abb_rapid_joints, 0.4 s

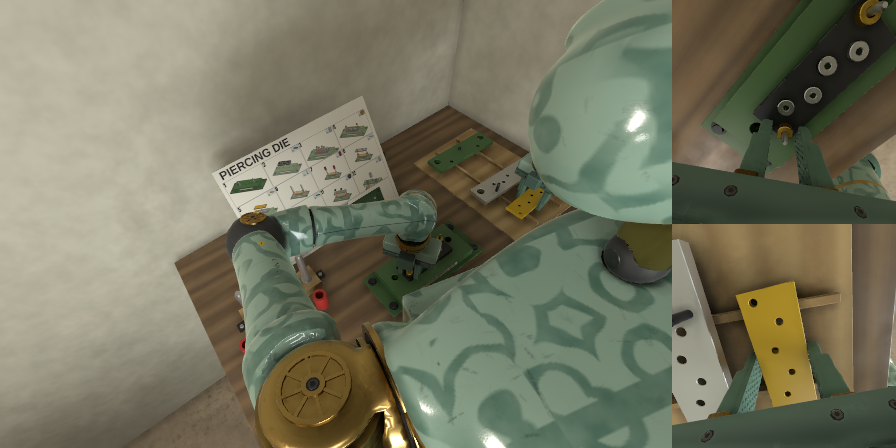R joints 84 61 -116 91 -115 64 -91, 429 -398 17, 0 0 -100, -95 -31 0, 48. L joints 76 12 -105 102 95 -92 78, 344 -1 53, 0 0 -100, -71 -70 0, 26. Torso joints 389. Base. Camera -12 215 779, 60 -12 -79, -33 -94 -12
T_ROB_R: MoveAbsJ [83.6,60.8,-116.2,90.8,-114.9,63.7,-91.2], vmax, fine, tool0;
T_ROB_R: g_MoveTo 47.6;
T_ROB_L: MoveAbsJ [76.3,11.9,-104.5,102.4,95.1,-91.8,77.6], vmax, fine, tool0;
T_ROB_L: g_MoveTo 25.7;
Set_torso [389.4];
Set_base [0.0,0.0,0.0];

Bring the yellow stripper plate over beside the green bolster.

T_ROB_R: MoveAbsJ [86.5,61.9,-116.3,95.4,-116.9,67.1,-89.3], vmax, fine, tool0;
T_ROB_R: g_MoveTo 37.4;
T_ROB_L: MoveAbsJ [84.2,16.6,-102.0,109.7,103.9,-95.3,75.9], vmax, fine, tool0;
